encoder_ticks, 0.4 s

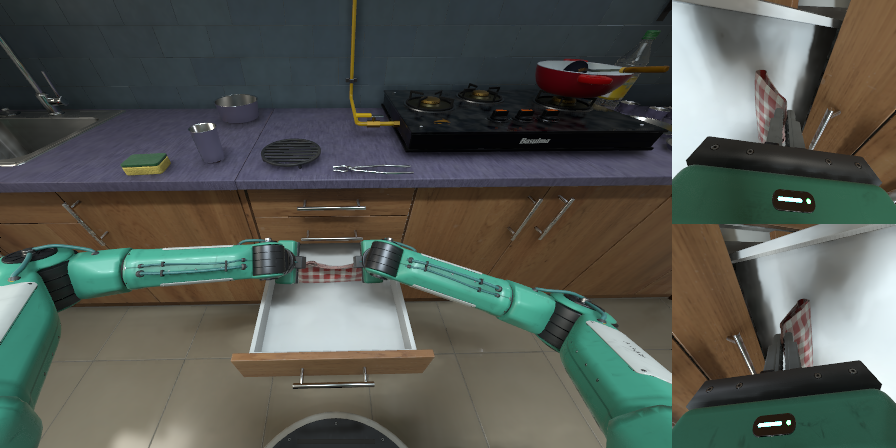R joints 51 33 -71 112 26 -79 -22, 600 -83 576, 59 11 -80, -80 -5 -60, 4. L joints 71 41 -96 115 33 -63 -7, 597 110 578, 59 -19 -79, 80 -3 60, 5. Torso joints 358. Base. Head 0 42. Camera 138 0 1156, 74 0 -67, 0 -100 0
2630,2422,1235,3326,2343,1144,1797,4,2861,2515,956,3355,2421,1334,1972,5,358,0,0,2048,2048,2526

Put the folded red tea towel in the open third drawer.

2605,2438,1211,3364,2334,1137,1825,0,2832,2524,939,3394,2388,1317,2006,7,357,0,0,2048,2048,2526
